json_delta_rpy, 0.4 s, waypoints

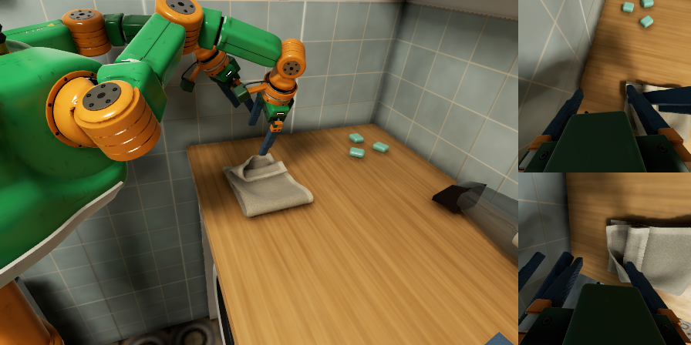R 446 -182 111, 23 38 -89, -62 -65 -44, 80. L 511 -110 144, 48 -28 -83, -45 -89 4, 80. Camera -150 -472 457, 75 35 -56, 45 -89 4

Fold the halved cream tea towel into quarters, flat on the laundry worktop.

{"right": {"position": {"x": -31.5, "y": -38.2, "z": 47.5}, "rotation": {"roll": 0.5, "pitch": -2.5, "yaw": 1.1}}, "left": {"position": {"x": -0.4, "y": -0.5, "z": 0.1}}}
